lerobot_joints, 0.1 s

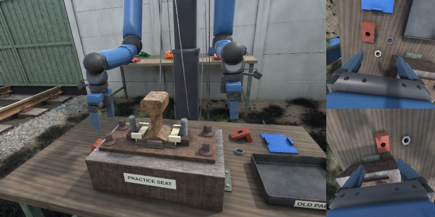R joints 0 13 79 -4 -92 -91, 517 -230 169, 0 -7 -100, -100 -1 0, 93. L joints 5 -11 106 -4 -95 -95, 365 260 169, 0 8 -100, 100 2 0, 93. Torso joints 820. Base. Camera 1072 192 486, -87 -27 -40, -27 96 -7
{"right_j1.pos": 0.0, "right_j2.pos": 13.1, "right_j3.pos": 78.8, "right_j4.pos": -3.8, "right_j5.pos": -91.7, "right_j6.pos": -91.0, "right_grip.pos": 99, "left_j1.pos": 5.4, "left_j2.pos": -11.1, "left_j3.pos": 106.1, "left_j4.pos": -4.5, "left_j5.pos": -94.6, "left_j6.pos": -94.8, "left_grip.pos": 99, "t1.pos": 819.8, "forward.pos": 0.0, "left.pos": 0.0, "turn_left.pos": 0.0}

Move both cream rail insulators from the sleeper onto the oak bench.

{"right_j1.pos": -2.1, "right_j2.pos": 14.9, "right_j3.pos": 84.6, "right_j4.pos": 0.7, "right_j5.pos": -99.4, "right_j6.pos": -88.6, "right_grip.pos": 99, "left_j1.pos": 1.6, "left_j2.pos": -4.5, "left_j3.pos": 108.1, "left_j4.pos": 0.0, "left_j5.pos": -103.6, "left_j6.pos": -90.7, "left_grip.pos": 99, "t1.pos": 819.8, "forward.pos": 0.0, "left.pos": 0.1, "turn_left.pos": 0.0}
